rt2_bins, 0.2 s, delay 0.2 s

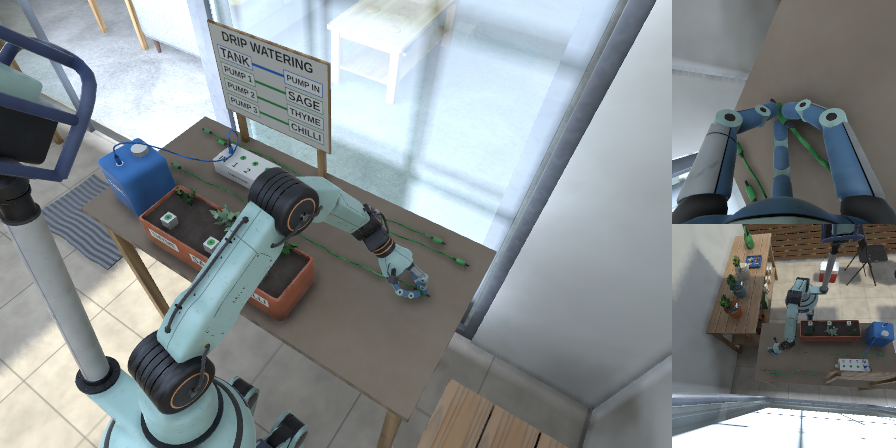R 510 -272 812, 3 -72 -70, -3 70 -72, 11, tips 0 -16 147, 11 0 143, -13 2 144. Base. Camera -136 -432 1855, 53 35 -77, 55 -83 0

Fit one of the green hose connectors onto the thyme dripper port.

0 131 109 166 128 128 128 255 128 128 128 128 128 128 128 128 128 128 128 128
